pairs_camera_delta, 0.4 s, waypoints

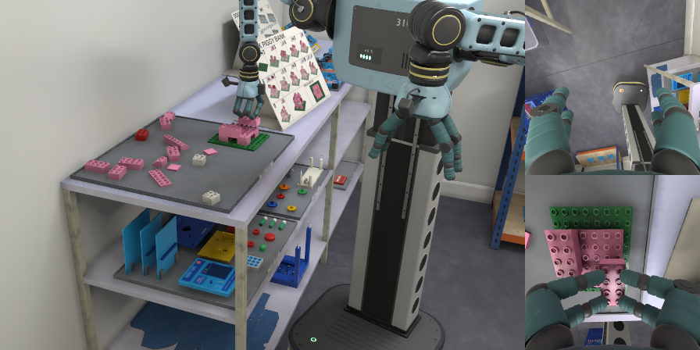R -45 -177 1799, -2 89 45, 38 -41 83, 14, tips 19 -15 109, 19 15 109, -19 14 109, -19 -14 109. L 257 -29 950, -2 89 45, -81 -28 51, 112, tips 19 66 131, 19 -66 131, -19 -66 131, -19 66 131. Base. Camera 728, 2 -89 -45

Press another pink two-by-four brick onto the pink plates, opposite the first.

R: position x=+0 y=+3 z=+2 rotation rx=+0.0 ry=+0.0 rz=-0.1 grip=-14 thumb thumb_x=+0 thumb_y=+6 thumb_z=-4 index index_x=+0 index_y=-9 index_z=-6 middle middle_x=+0 middle_y=-7 middle_z=-5 ring ring_x=+0 ring_y=+7 ring_z=-4 | base forward=+0 left=+0 turn_left=+0.0
